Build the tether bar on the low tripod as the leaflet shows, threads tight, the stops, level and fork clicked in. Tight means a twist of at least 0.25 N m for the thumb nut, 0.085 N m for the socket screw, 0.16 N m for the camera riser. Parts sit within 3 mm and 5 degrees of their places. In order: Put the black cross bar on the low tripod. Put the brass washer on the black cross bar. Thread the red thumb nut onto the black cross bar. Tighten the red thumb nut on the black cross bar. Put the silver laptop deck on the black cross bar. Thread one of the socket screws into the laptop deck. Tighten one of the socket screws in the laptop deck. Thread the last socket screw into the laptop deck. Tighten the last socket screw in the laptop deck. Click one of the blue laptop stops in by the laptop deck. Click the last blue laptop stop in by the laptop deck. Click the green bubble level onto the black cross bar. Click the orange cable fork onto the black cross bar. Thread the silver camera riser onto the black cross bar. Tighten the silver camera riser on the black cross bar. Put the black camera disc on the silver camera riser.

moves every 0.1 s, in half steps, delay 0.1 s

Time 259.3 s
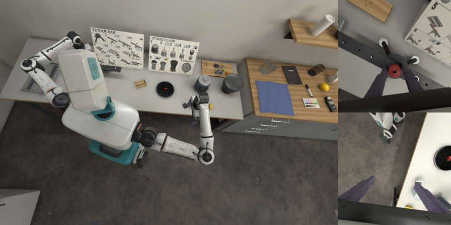C568 R564747339500600500492500600128e570702267 L370773447500600500569500572049e326706386

L500500500501392501500
L500498500500392500500
L500500500500392500500
L501500501500392500500e499498499
L500500500500394500500
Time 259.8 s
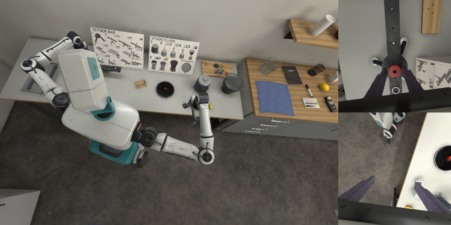C568 R564747339500600500492500600128e570701267 L370772447499600500474500597049e326706386

L500498500500394500500
L500500500500392500500
L500500500500392500500e499498499
L500500500500392500500
L500500500500392500500
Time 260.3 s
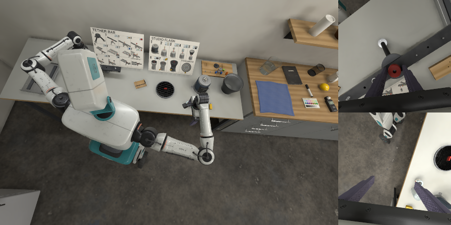C568 R564746339500600500492500600128e570701267 L370772447499600500407500537049e326706386

L500500500500394500500
L500500500500394500500e497492500
L500500500500392500500
L500498500501392501500
L501500499501394501500
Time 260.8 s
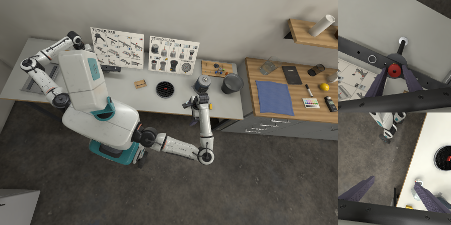C568 R564747339500600500492500600128e570702267 L369772447500600500420499440049e326706386

L500500500501394499500
L500500500501392499500
L500500500500392500500
L500500500500392500500
L500500500500400500500e499496499
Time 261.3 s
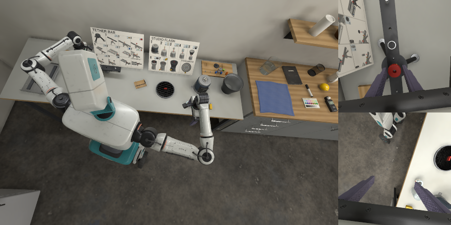C568 R564746339500600500492500600128e570702268 L370772447499600500510500401049e326707386

L500500500500438500500
hold
hold
L500500500500500500460
L500500500500500500460
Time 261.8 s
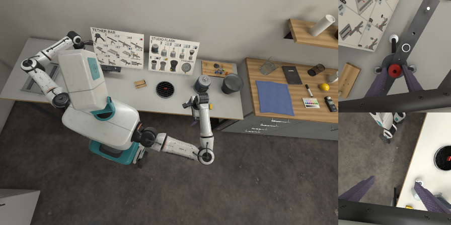C568 R564747339500600500492500600128e570702267 L370772447500600500555500417049e326706386

L500500500500500500460
hold
L500500500500502500490
L500500500500502500490
L500500500500500500490
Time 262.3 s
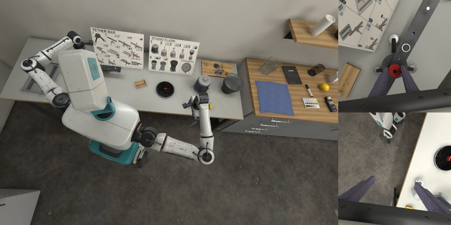C568 R564747339500600500492500600128e570702267 L370772447500600500555500416038e326706386

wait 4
L500500500500546500500
L500500500500590500500
L500500500500606500500
L500500500500608500500
L500500500500608500500e497496497
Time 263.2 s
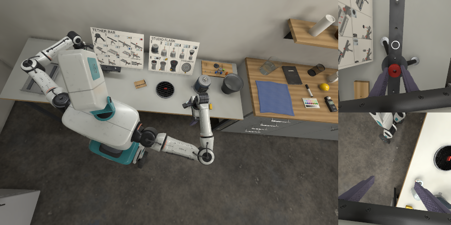C568 R564747339500600500492500600128e570702267 L370772447499600500493500400038e326707386

L500500500500606500500
L500500500500606500500
L500500500500608500500
L500500500500608500500
L500500500499608501500e500492503
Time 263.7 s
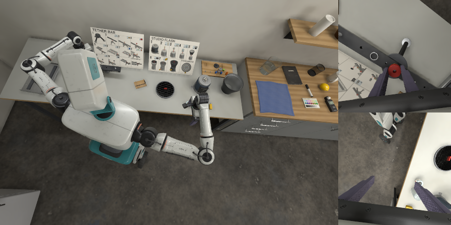C568 R564747339500600500492500600128e570701267 L370772447500600501411500454038e326707386

L500500500499608501500
L500500500499608501500
L500500500499608501500
L500500500499608501500
L500500500500608500500
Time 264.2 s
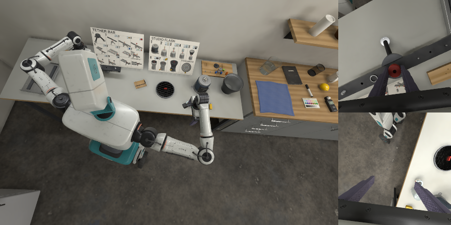C568 R564746339500600500492500600128e570702268 L370772447500600500410500544038e326706386

L500500500500606500500
L500500500500606500500e500496500
L500500500500608500500
L500500500499608501500
L500500500499608501500
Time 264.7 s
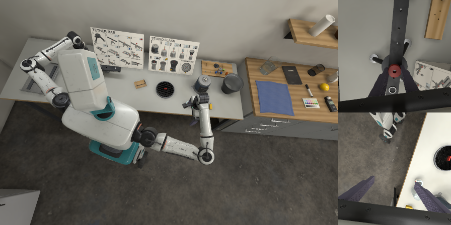C568 R564747339500600500492500600128e570702267 L370772447500600500501500600038e326706386

L500500500500608500500
L500500500499608501500e500492503
L500500500499608501500
L500500500499608501500
L500500500499606501500
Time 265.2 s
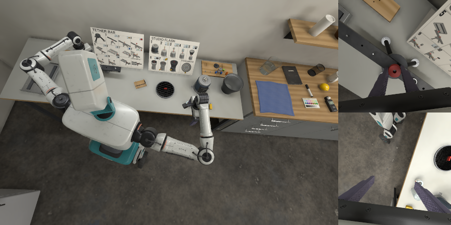C568 R564747339500600500492500600128e570702267 L370772447500600500581500559038e326705386

L500500500499606501500
L500500500499608501500
L500500500499600501511
L500500500500562500500
L500500500500522500500
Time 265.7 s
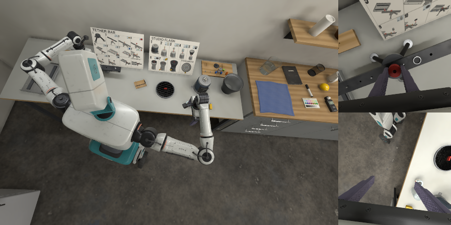C568 R564747339500600500492500600128e570702268 L370772447500600500591500459038e326706386

hold
hold
hold
L500500500500492500500
L500500500500454500500e499494499
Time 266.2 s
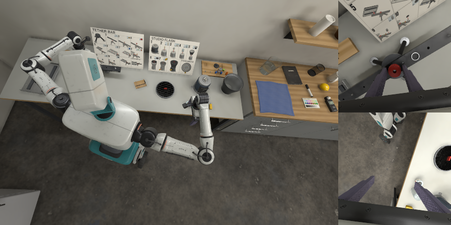C568 R564747339500600500492500600128e570702268 L370772447500600500589500455049e326706386

L500500500501414501500
L500500500501396501500
L500502500500394500500
L500500500500392500500
L500500500500392500500e499492501
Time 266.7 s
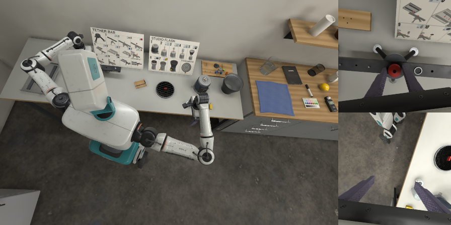C568 R564747339500600500492500600128e570702267 L370773447500600500596500528049e326706386

L500500500500392500500
L500498500500392500500
L500500500500394500500
L500502500501394501500
L500500500501392501500
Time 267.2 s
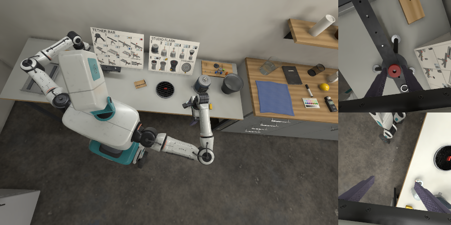C568 R564746339500600500492500600128e570702268 L370772447500600500515500599049e326706386

L500500500500392500500
L500500500500392500500
L500500500500392500500e499494499
L500500500501394499500
L500500500501394499500
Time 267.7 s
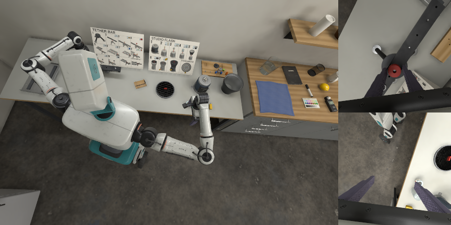C568 R564746339500600500492500600128e570701267 L370772447499600500423500564049e326706386

L500500500500392500500
L500500500500392500500
L500500500500394500500
L499500499500394500500e499498499
L500500500500392500500
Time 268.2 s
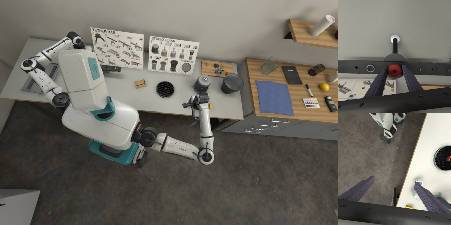C568 R564747339500600500492500600128e570701267 L370772447499600500405499467049e326706386

L500500500500392500500
L500500500500392500500
L500500500501392499500e497494500
L500500500501394499500
L500498500500394500500
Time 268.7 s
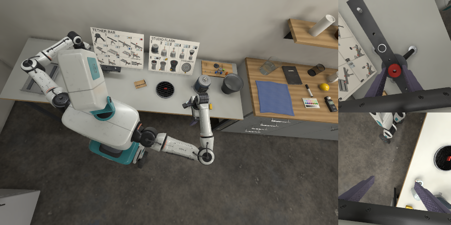C568 R564747339500600500492500600128e570702267 L369773447500600500480500402049e326706386

L501500499500392500500
L500502500500400500500
L500500500500438500500
L500500500
hold
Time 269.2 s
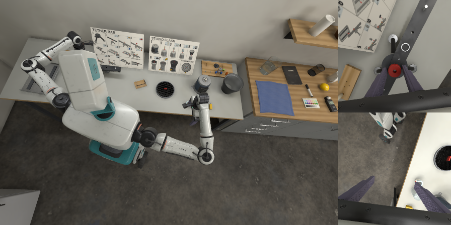C568 R564746339500600500492500600128e570702268 L370772447500600500555500417049e326707386

L500500500500500500460
L500500500500500500460
L500500500500500500460
hold
L500500500500500500460
L500500500500500500490
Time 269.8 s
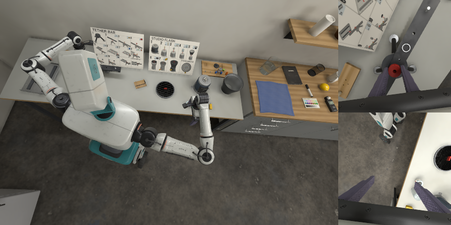C568 R564747339500600500492500600128e570702268 L370773447500600500555500417038e326707386

L500500500500500500490
L500500500500500500490
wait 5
L500500500500546500500
L500500500500592500500e499496499
L500500500500606500500
L500500500500608500500
L500500500500608500500
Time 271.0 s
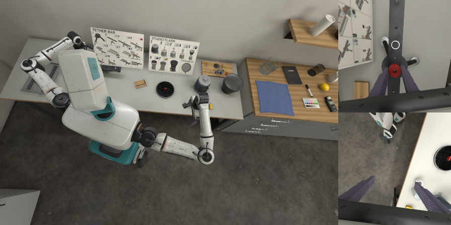C568 R564747339500600500492500600128e570702267 L370773447499600500494500400038e326706386

L500500500500608500500
L500500500500608500500e499492501
L500500500500606500500
L500500500499606501500
L500500500499608501500
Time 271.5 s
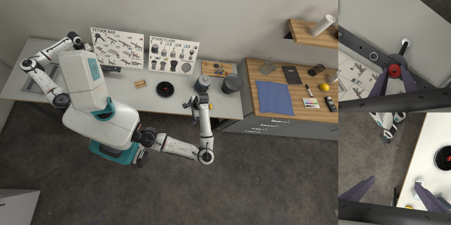C568 R564747339500600500492500600128e570702268 L370773447500600500411500454038e326706386

L500500500500608500500
L500500500499608501500
L500500500499608501500
L500500500500608500500e500496500
L500500500500608500500
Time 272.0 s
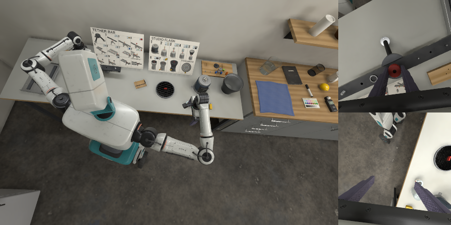C568 R564746339500600500492500600128e570702267 L370773447500600500415500552038e326706386

L500500500499608501500
L500500500500606500500
L500500500500606500500
L500500500499608501500e500496500
L500500500500608500500
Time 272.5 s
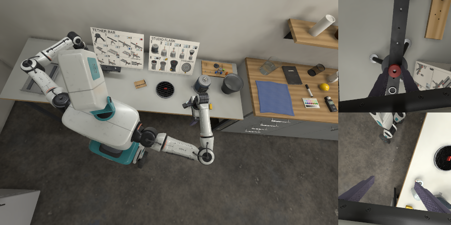C568 R564747339500600500492500600128e570702267 L370773447500600500490500600038e326707386

L500500500500608500500
L500500500499608501500
L500500500499608501500
L500500500499608501500e500492503
L500500500499608501500
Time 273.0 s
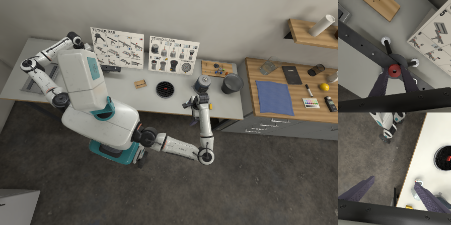C568 R564747339500600500492500600128e570702267 L370773447500600500586500551038e326706386

L500500500499606501500
L500500500499606501500
L500500500499600501511
L500500500500562503500
L500500500501522501500
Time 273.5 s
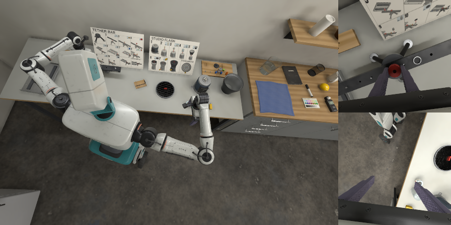C568 R564746339500600500492500600128e570702268 L370773447500600500593500464038e326706386

hold
hold
L500500500499500501500
L500500500499492501500
L500500500500454500500
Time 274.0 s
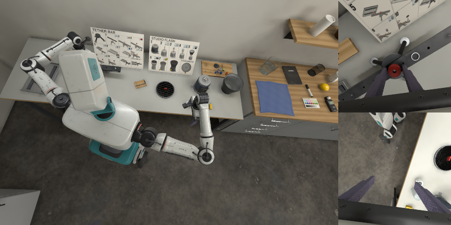C568 R564747339500600500492500600128e570702268 L370773447500600500589500455049e326706386

L500500500500414500500
L500502500500396500500e499496499
L500500500501392501500
L500498500501392501500
L500500500500394500500
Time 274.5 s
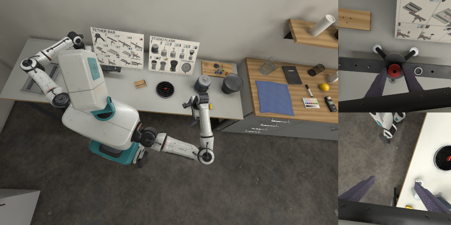C568 R564746339500600500492500600128e570702267 L370773447499600500596501529049e326706386

L500500500501394499500
L500502500500392500500e497498497
L500500500500392500500
L500500500500392500500
L500500500500392500500
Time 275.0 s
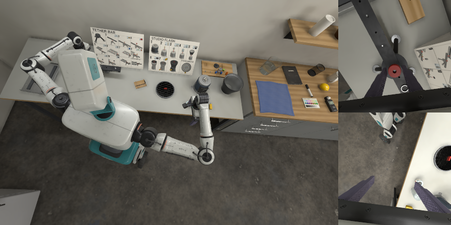C568 R564747339500600500492500600128e570702267 L370773447500600500515500599049e326706386

L500500500500392500500
L500500500500394500500e499496499
L500500500500394500500
L500500500500392500500
L500500500500392500500
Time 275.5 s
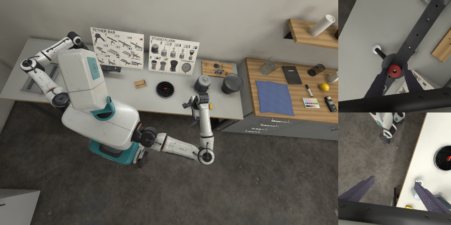C568 R564746339500600500492500600128e570701267 L370773447500600500430500572049e326706386

L500500500500394500500
L500500500500394500500e499492501
L500500500500392500500
L500498500500392500500
L500500500500392500500
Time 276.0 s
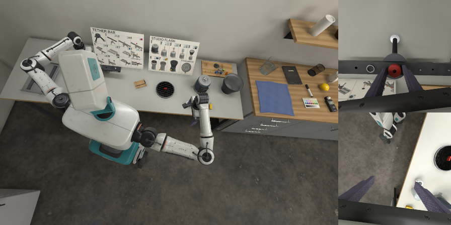C568 R564747339500600500492500600128e570702267 L370773447499600500406500467049e326706386

L500500500500392500500
L500500500500392500500
L500500500501394499500
L500502500501394499500
L500500500500392500500e499496499
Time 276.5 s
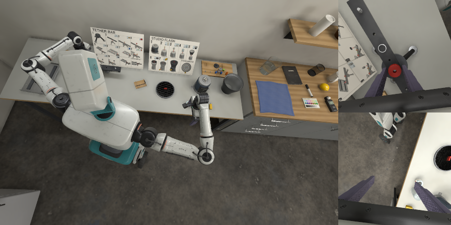C568 R564747339500600500492500600128e570702267 L370773447500600500469500405049e326707386

L500500500500392500500
L500500500500400500500
L499500499500438500500
hold
L500500500
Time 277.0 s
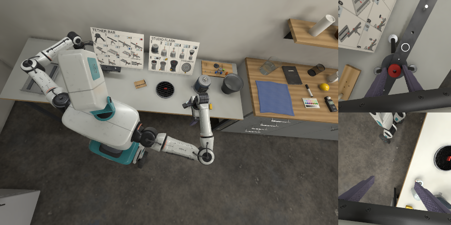C568 R564747339500600500492500600128e570702267 L370773447500600500554500416049e326707386

L500500500500500500460
L500500500500500500460
L500500500500500500460
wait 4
L500500500500500500490
L500500500500500500490
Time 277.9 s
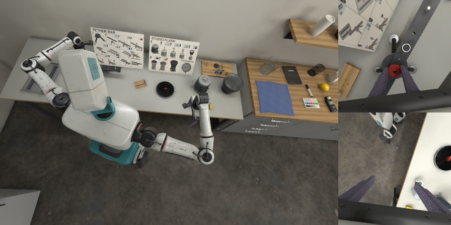C568 R564747339500600500492500600128e570702267 L370773447500600500555500417038e326707386

L500500500500500500490
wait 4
L500500500500546500500
L500500500500592500500
L500500500500606500500e500492503
L500500500500608500500
L500500500500608500500
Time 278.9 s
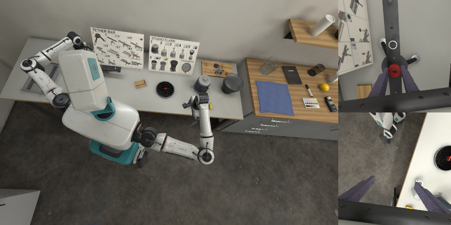C568 R564747339500600500492500600128e570702268 L369773447500600500483500401038e326706386

L500500500500608500500
L500500500499608501500
L500500500499608501500
L500500500500608500500
L500500500499606501500e501494501
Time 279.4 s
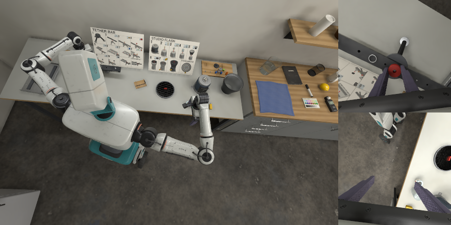C568 R564747339500600500492500600128e570702268 L370773447500600500407500464038e326707386

L500500500499606501500
L500500500500608500500
L500500500500608500500
L500500500499608501500
L500500500499608501500
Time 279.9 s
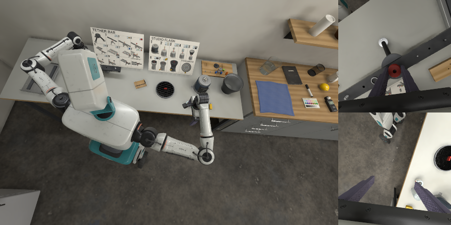C568 R564747339500600500492500600128e570702267 L370773447500600500421500561038e326706386

L500500500500608500500e499496499
L500500500500608500500
L500500500500608500500
L500500500500606500500
L500500500500606500500
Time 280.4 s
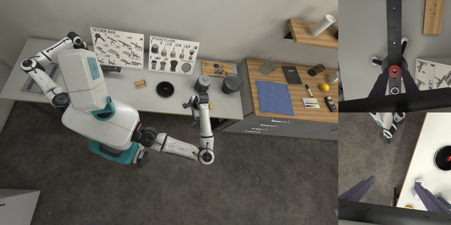C568 R564747339500600500492500600128e570701267 L370773447500600500511500599038e326706386

L500500500500608500500e499492501
L500500500500608500500
L500500500500608500500
L500500500500608500500
L500500500500608500500
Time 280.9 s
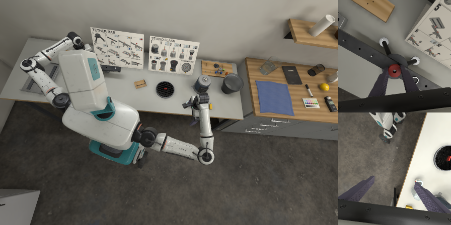C568 R564746339500600500492500600128e570702267 L370773447500600500591500542038e326706386

L500500500499608501500
L500500500499608501500
L500500500500600500511e500496500
L500500500500562500500
hold
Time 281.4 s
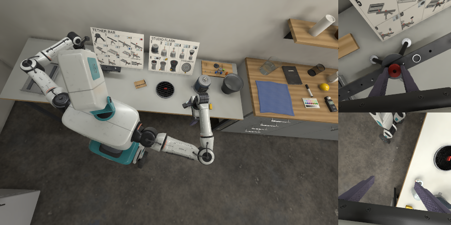C568 R564746339500600500492500600128e570701267 L370773447500600500590500456048e326706386

hold
L500500500500492500500
L500500500500456500500
L500500500500418500500
L500500500500400500500
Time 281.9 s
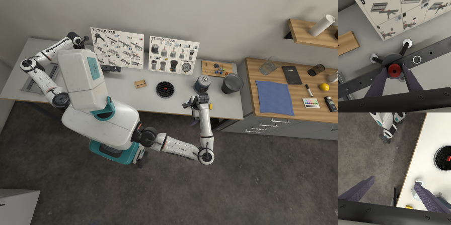C568 R564747339500600500492500600128e570701267 L370773447500600500597500477049e326706386

L500500500500398500500
L500500500500398500500e500492503
L500500500500398500500
L499500501500398500500
L500500500500398500500
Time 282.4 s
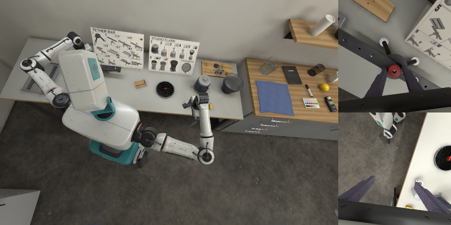C568 R564747339500600500492500600128e570702267 L369773447500600500567500575049e326706386

L500500500500398500500
L500500500500398500500
L500500500500396500500
L500500500500396500500
L500502500499398501500e501496501
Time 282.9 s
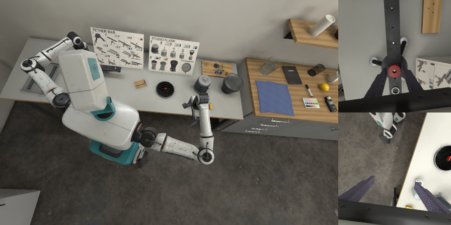C568 R564747339500600500492500600128e570702267 L370773447500600500474500597049e326707386

L500500500500398500500
L500500500500398500500
L500500500500406500500
L500500500500442500500
L500500500500480500500
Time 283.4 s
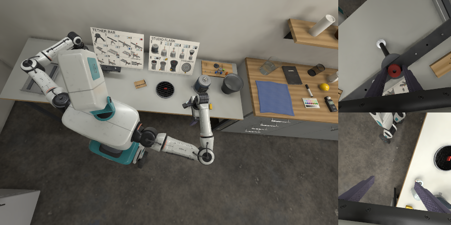C568 R564747339500600500492500600128e570702267 L370773447500600500411500546049e326706386

hold
L500500500500500500460
L501500499500500500460
L500500500500500500460
hold
L500500500500500500461
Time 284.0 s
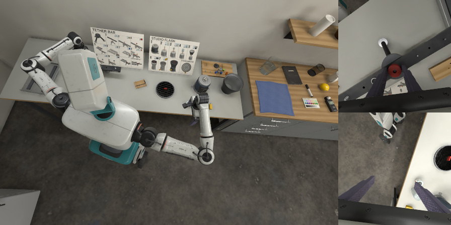C568 R564747339500600500492500600128e570702267 L370773447500600500410500544039e326707386

hold
L500500500500508500500
L500500500500546500500
L500500500500586500500
L500500500500604500500e499492501
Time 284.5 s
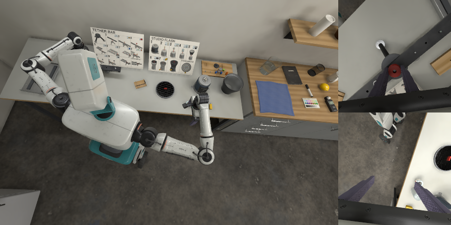C568 R564747339500600500492500600128e570702267 L370773447500600500431500572038e326707386

L500500500500606500500
L500500500500606500500
L500500500499608501500
L500500500499608501500
L500500500500606500500
